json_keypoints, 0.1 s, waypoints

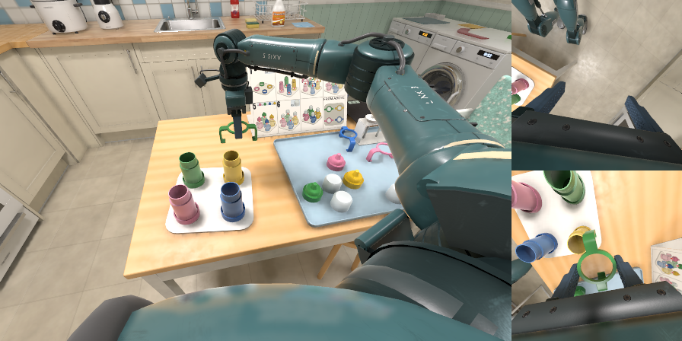R 568 -271 183, -1 -1 -100, 91 -42 -1, 63. L 262 361 372, 0 0 -100, 0 100 0, 110. Base. Head -32 45. Camera 98 -43 524, 60 -37 -71, -53 -85 0
{"right": {"points": [568.8, -270.6, 302.8, 529.9, -253.7, 183.1, 605.1, -288.9, 182.5]}, "left": {"points": [261.9, 360.4, 491.7, 261.9, 425.5, 371.7, 261.9, 295.5, 371.6]}, "base": [0.0, 0.0, 0.000], "head": [-0.554, 0.787]}

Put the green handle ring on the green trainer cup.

{"right": {"points": [596.5, -158.5, 317.0, 563.1, -141.6, 197.2, 628.6, -175.4, 196.9]}, "left": {"points": [262.5, 360.0, 491.5, 262.5, 425.0, 371.5, 262.5, 295.0, 371.5]}, "base": [0.0, -0.2, 0.000], "head": [-0.549, 0.786]}
